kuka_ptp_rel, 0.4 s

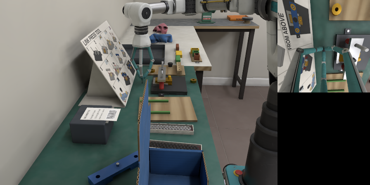R joints 87 44 -84 92 -96 91 75, 565 -165 37, 0 0 -100, -89 46 0, 6, tips 0 -9 198, 8 5 199, -8 5 199. Torso joints 281. Base. Camera 409 926 480, 14 -89 -43, -99 -15 -2

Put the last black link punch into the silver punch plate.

PTP_REL {A1 2.27, A2 0.56, A3 0.97, A4 2.82, A5 1.97, A6 2.58, A7 -13.49}
GRIP(0.0)
